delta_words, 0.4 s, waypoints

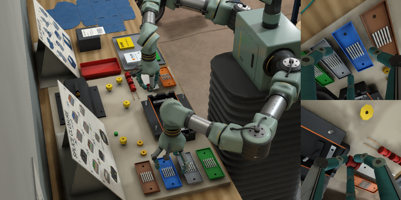R -34 1196 1582, -1 100 0, -26 0 97, 18, tips 0 -16 145, 15 7 145, -17 8 145. L 48 1213 1155, 0 100 0, -96 0 -26, 90, tips 0 53 147, 46 -26 146, -46 -26 146. Base. Camera 1291, -2 62 78, 100 2 0

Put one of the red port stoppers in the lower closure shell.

R right 23 down 7 near 11 tipaway 0 close 16t500503499i493497497m507497497 L right 0 open 1t500500500i500500500m500500500 B500500500
